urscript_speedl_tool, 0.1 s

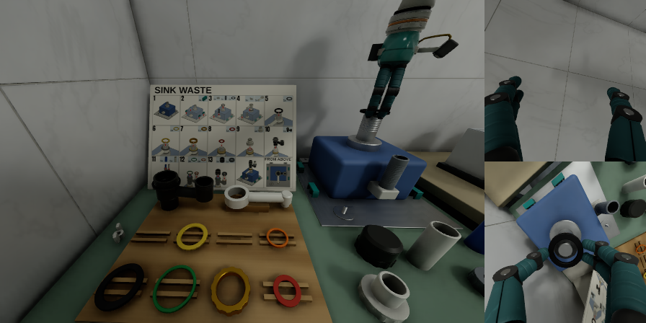R 325 76 408, 1 100 0, -53 0 -85, 48, tips 0 -33 146, 12 33 146, -12 32 146. L -146 -622 118, -77 10 63, 20 97 10, 126, tips 0 75 145, 12 -74 147, -12 -74 147. Base. Head -27 29. Camera 280, 0 48 88, 100 0 0

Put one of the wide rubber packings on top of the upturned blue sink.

speedl(in_tool([0.001, 0.002, 0.021, 0.00, 0.00, 0.00]), a=5) # right
rq_move(187) # right
set_thumb([0.000, 0.000, 0.000]) # right
set_index([0.000, 0.000, 0.000]) # right
set_middle([0.000, 0.000, 0.000]) # right
speedl(in_tool([0.000, 0.000, 0.000, 0.00, 0.00, 0.00]), a=5) # left
rq_move(0) # left
set_thumb([0.000, 0.000, 0.000]) # left
set_index([0.000, 0.000, 0.000]) # left
set_middle([0.000, 0.000, 0.000]) # left
set_base([0.000, 0.000, 0.00])
set_head([0.00, 0.00])
